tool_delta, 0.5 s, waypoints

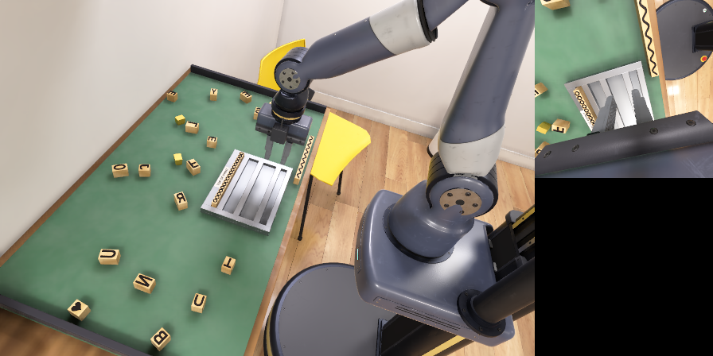R 104 542 571, 0 100 -1, 95 0 -30, 28. Base. Camera 627, 11 73 67, 99 -15 0

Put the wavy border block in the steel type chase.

R577559525499501500500 B500500500
